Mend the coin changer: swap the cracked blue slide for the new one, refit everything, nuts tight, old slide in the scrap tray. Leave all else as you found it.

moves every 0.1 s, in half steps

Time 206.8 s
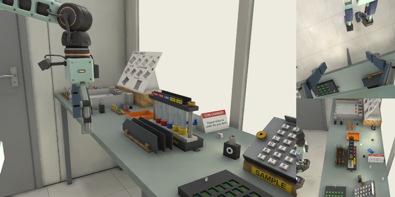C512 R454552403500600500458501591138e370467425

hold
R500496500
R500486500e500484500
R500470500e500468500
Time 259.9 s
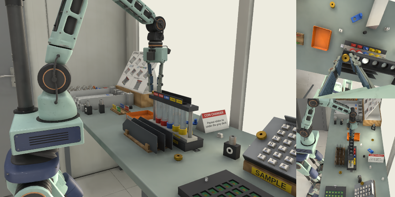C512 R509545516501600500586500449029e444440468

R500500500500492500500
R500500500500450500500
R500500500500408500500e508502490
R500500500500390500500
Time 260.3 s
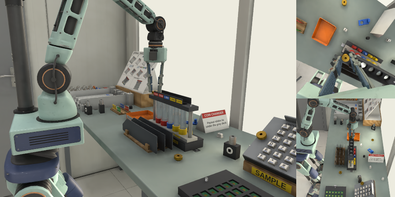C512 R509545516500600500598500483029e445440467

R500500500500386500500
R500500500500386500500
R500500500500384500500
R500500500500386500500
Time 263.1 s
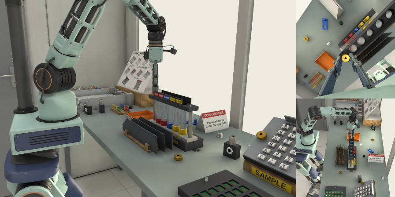C512 R509545516500600499499499400034e464450445

hold
R500498500
R500484500
R500470500500508500500
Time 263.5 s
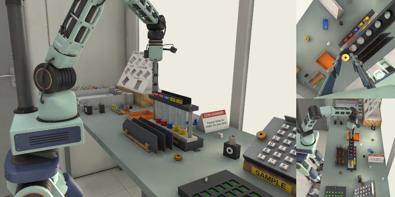C512 R509543516500600499498499400035e464449445

R500476500500548500500e478486509
R500492500500592500500e469480523
R500500500500612500500e465478531
R500500502500614500500
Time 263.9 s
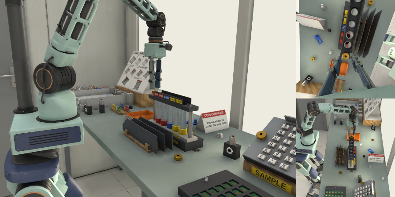C512 R509541516500600500436500423035e458445449

R500500500500614500500
R500500500500614500500
R500500500500612500500
R500500500500612500500
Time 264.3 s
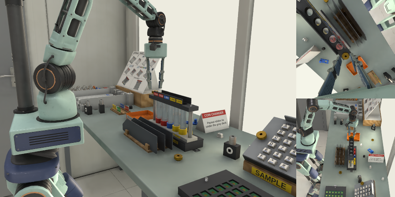C512 R509540516501600500400501500035e451442456

R500500500500614500500e490496516
R500500500500616500500
R500500500500614502500
R500500500500614502500
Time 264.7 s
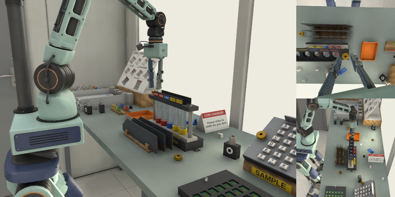C512 R509540516500600500436500577035e448441459

R500500500498614500500
R500500500498612500500
R500500500500614500500
R500500498500616500500
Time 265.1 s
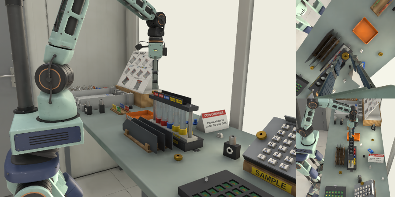C512 R509540516500600500518500598035e446440463

R500498500500614500500
R500500500500614500500e496500504
R500500500500614500500
R500500500500614500500
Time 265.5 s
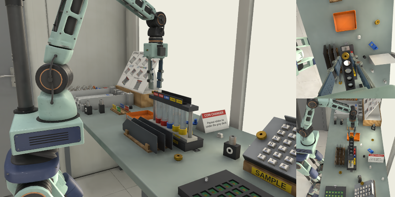C512 R509540516500600500587500550035e445440464

R500500500500614500500
R500500500500614500500
R500500500498616500500
R500502500498606500500
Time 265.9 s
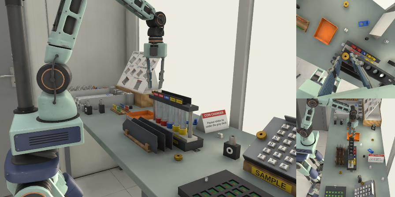C512 R509540516500600500594500466035e443440466

R500518500500566500500
R500530500
R500524500
R500508500500500500500
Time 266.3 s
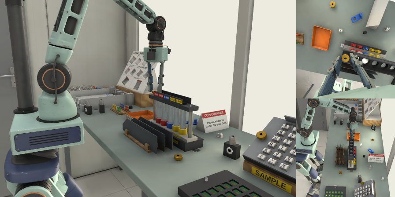C512 R509545516500600500586500449035e444440467

hold
R500500500
R500500500500500500465
hold
hold
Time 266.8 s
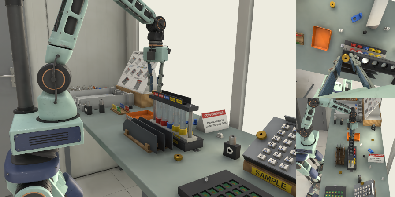C512 R509545516500600500586500449029e444440467

hold
R500500500500492500500
R500500500500450500500
R500500500500408500500e508500488
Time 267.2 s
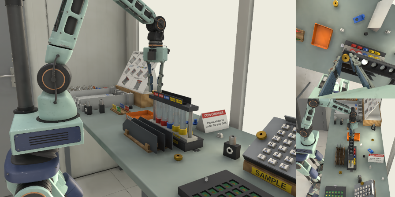C512 R509545516500600500593500463029e445440467

R500500500500390500500
R500500500500388500500
R500500500502384500500
R500500500502386500500
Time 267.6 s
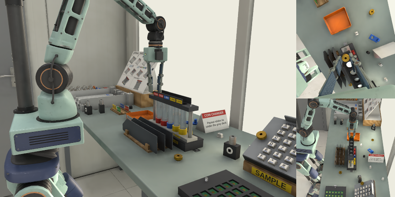C512 R509545516500600500589500545029e446441465

R500500500500384500500
R500500500500384498500e510504484
R500500500502386500500
R502500500502386500500
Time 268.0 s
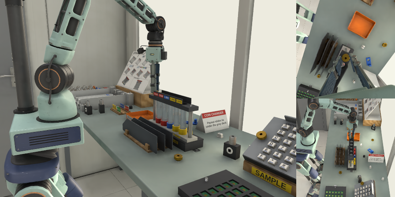C512 R509545516500600500522500597029e448441462

R500500500502384500500
R500500500502388500500
R500500500502386500500
R500500500502384500500
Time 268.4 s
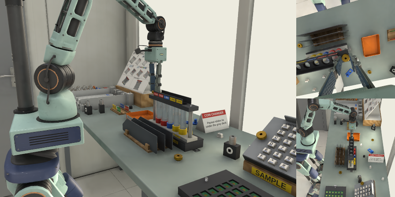C512 R509545516500600499439501579029e450442459

R500500500500386500500e521508479
R500500500500386502500
R500500500500386502500
R500500500502384500500
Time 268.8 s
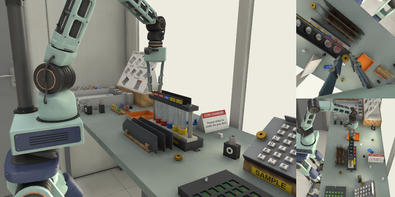C512 R509545516500600499400501504029e454444455

R500500500502388502500e529514471
R500500500500386500500
R500500500500386500500
R500500500500386500500e539526463
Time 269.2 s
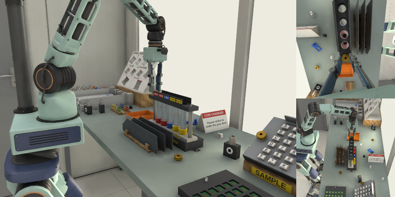C512 R509545516501600499433500426029e460447449

R500500500500386502500
R500500500500392502500
R500500500502436500500
R500500500500476500500
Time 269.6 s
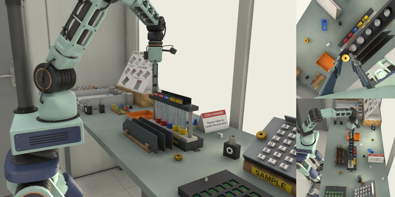C512 R509545516501600499497499400029e468452442

hold
hold
R500500500500502500510
R500500500500502500506
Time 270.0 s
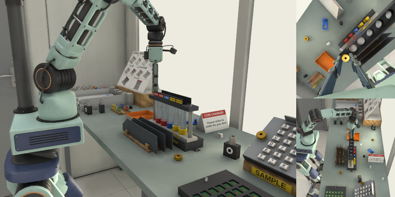C512 R509545516500600499499499400029e468453442

hold
hold
R500498500
R500484500
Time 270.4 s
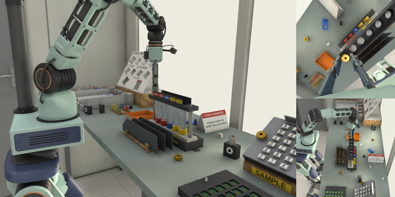C512 R509544516500600499499499400035e468452442

R500470500500508500500
R500478500500548500500
R500494500500590500500
R500500500500608500500
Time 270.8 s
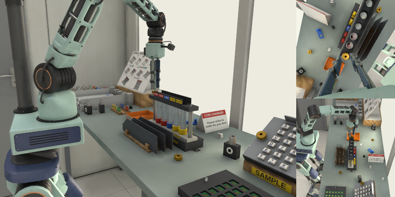C512 R509541516500600499454500411035e463448445

R500500500500614500500
R500500500500614500500e471482529
R500500500500614500500
R500500500500614500500
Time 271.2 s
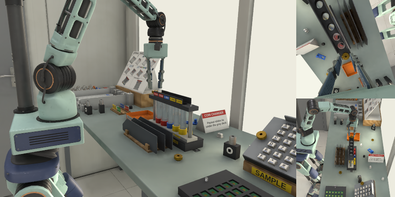C512 R509541516500600500402500479035e455444452

R500498500500614500500
R500500500500612500500
R500500500500614500500
R500500500500614500500e490498514
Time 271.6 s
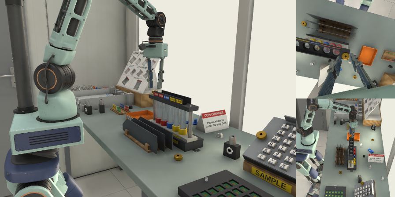C512 R509540516501600500421501561035e450441458

R500500500500614500500
R500500500500614502500
R500500500500614500500
R500500500500616500500
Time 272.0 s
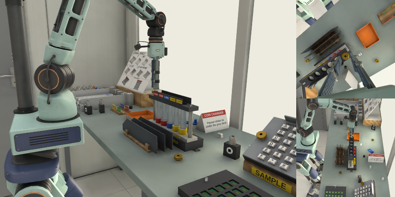C512 R509540516501600500496500600035e447441461

R500500500500616500500
R500500500500614500500
R500500500500612500500
R500500500500614500500
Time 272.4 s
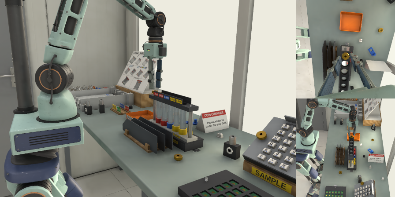C512 R509540516501600500574499567035e445440463

R500500500500614500500e500500504
R500500500500612500500
R500500498500614500500
R500500500500614500500
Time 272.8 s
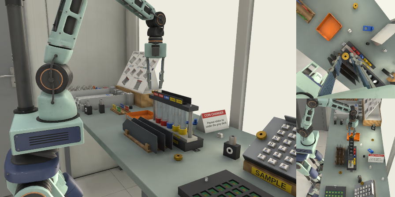C512 R509540516501600500599499487035e444440465

R500502500500606500500
R500516500500566500500
R500528500500524500500
R500522500
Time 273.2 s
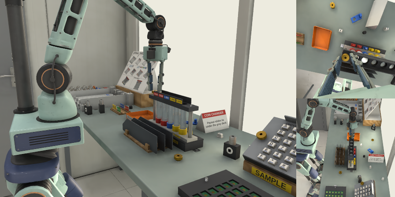C512 R509544516501600500586499449035e444440466

R500508500
hold
hold
R500500500500500500465
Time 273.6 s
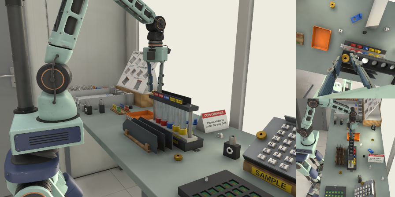C512 R509545516501600500586499449035e445440466

hold
hold
hold
R500500500500492500500
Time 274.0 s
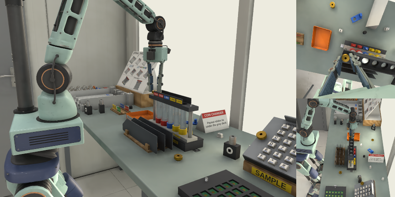C512 R509545516501600500586499450029e445440466

R500500500500450500500
R500500500500408500500
R502500500500388500500
R502500500500386500500e512502486
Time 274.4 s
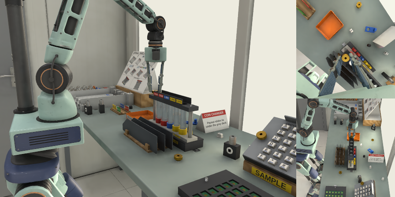C512 R509545516500600500599500515029e445440465

R500500500500386500500
R500500500500384500500
R500500500500386500500
R500500500500386500500
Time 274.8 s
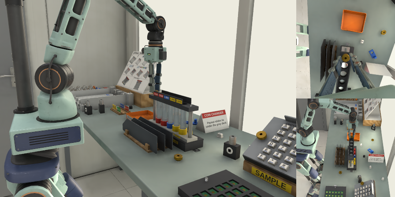C512 R509545516500600500552500586029e447441463

R500500500500386500500
R500500500500386500500e514504482
R500500500500386500500
R500500500500384500500
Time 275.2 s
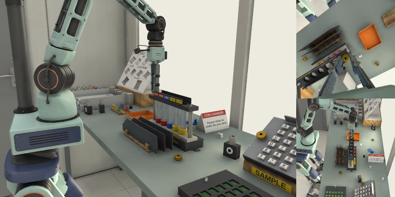C512 R509545516500600500467501595029e450442460

R500500500500388500500
R500500500500386500500
R500500500500388500500e521510477
R500500500500384500500
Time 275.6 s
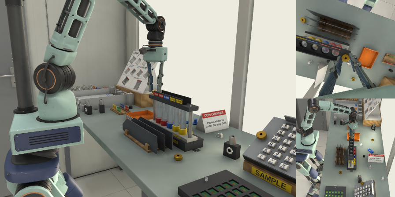C512 R509545516501600499407501537029e453443456

R500500500502384500500
R500500500500386500500
R500500500500386500500e533518469
R500500500500384500500
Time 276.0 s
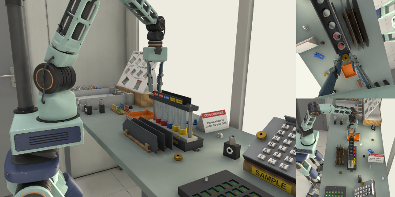C512 R509545516501600499412500452029e459446450

R500500500500384502500
R500500500500386502500
R500500500502384500500e545536461
R500500500500394500500
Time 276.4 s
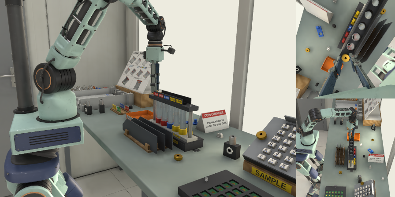C512 R509545516501600499480499402029e467452442

R500500500500434502500
hold
R500500500500498500500
hold
R500500500500500500510
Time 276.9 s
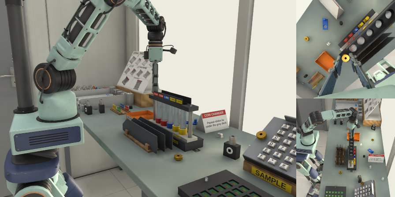C512 R509545516500600499499499400029e471455440

R500500500500500500506
hold
hold
R500498500
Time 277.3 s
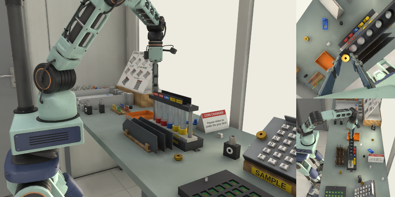C512 R509545516500600499499499400035e471455440

R500484500
R500472500500508500500
R500480500500548500500
R500492500500592500500
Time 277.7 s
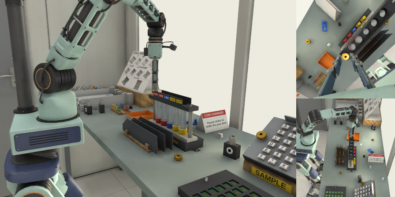C512 R509541516500600499483500401035e468453441

R500498500500610500500
R500500500500614500500e461472533
R500500500500614500500
R500500500500614500500
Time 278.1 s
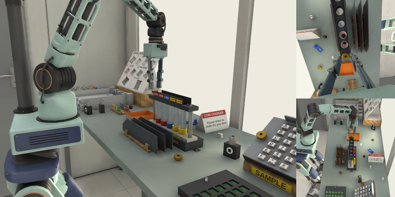C512 R509541516500600499415500448035e459446448

R500500502500616500500
R500500500500614500500e477488525
R500500500500612500500
R500500498500612500500
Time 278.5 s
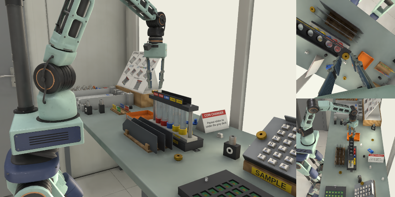C512 R509541516500600500405500532035e453443455

R500500500500614500500
R500500500500616500500
R500500500500616500500
R500500500500614500500e492498510
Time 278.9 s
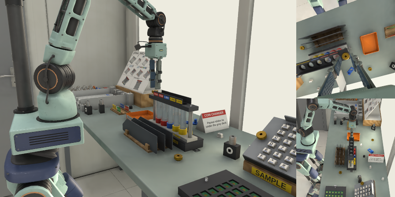C512 R509540516501600500464500593035e448441459

R500500500500614500500
R500500500500614500500
R500500502500614500500
R500500500500614500500
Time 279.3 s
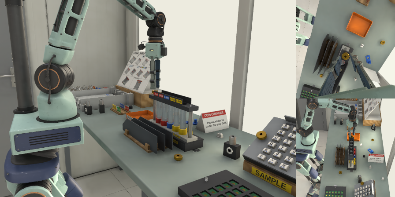C512 R509540516501600500547500588035e446441462

R500500498500616500500
R500500500500614500500
R500500500500614500500
R500500500500616500500
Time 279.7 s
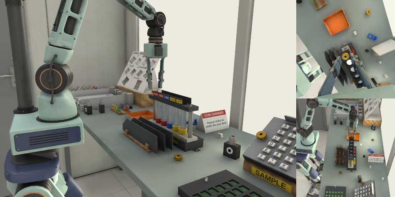C512 R509540516501600500598499520035e444440464

R500500500500614500500e498500502
R500502500500606500500
R500516500500566500500
R498526502
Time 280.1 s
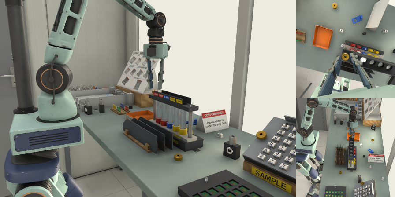C512 R509542516501600500587499450035e444440465

R500520500
R502506498500500500500
hold
R500500500
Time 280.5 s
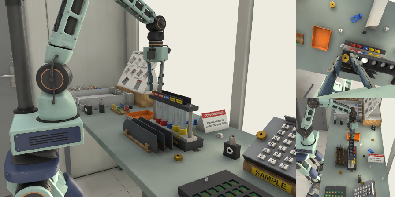C512 R509544516500600500586499449035e445441466

R500500500500500500465
hold
hold
hold
